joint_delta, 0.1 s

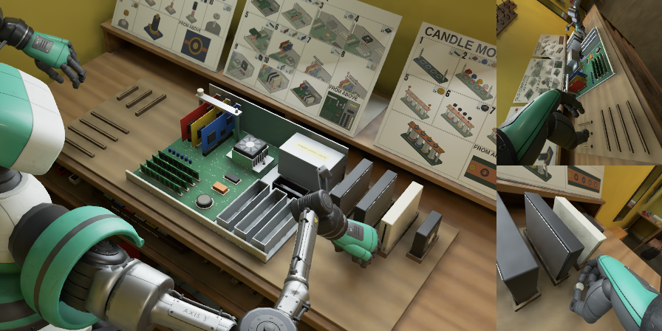R joints 66 79 -63 106 45 -75 96, 541 -451 15, 18 10 -98, 50 -86 0, 5, tips 18 31 106, 19 58 107, 7 44 72, -10 40 64, -21 39 58. L joints 92 97 -60 123 116 -65 -48, 428 308 204, 36 9 -93, -36 93 -5, 30, tips 14 -24 124, 24 -69 125, 7 -70 125, -10 -40 66, -21 -39 60. Torso joints 214. Base. Camera -251 -771 1026, 58 45 -68, 61 -79 0

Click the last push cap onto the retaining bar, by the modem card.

R500500500500500500500495t500506498i500495498m500500498r500501498l500501498 L500500500500500500500501t500500500i500500500r500500500l500500500 B500500500
